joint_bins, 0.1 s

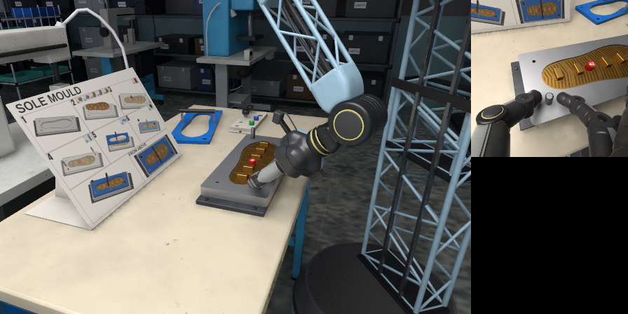R joints -4 103 35 98 57 -89 87, 529 147 69, 43 -61 -67, -81 -59 2, 24, tips 0 -25 176, 30 121 160, 0 22 178, -30 118 162. Torso joints 977. Camera 773 834 454, -23 -88 -42, -97 26 0

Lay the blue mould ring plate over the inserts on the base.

128 128 128 128 128 128 128 40 128 128 128 128 128 128 128 128 128 128 126 130 128
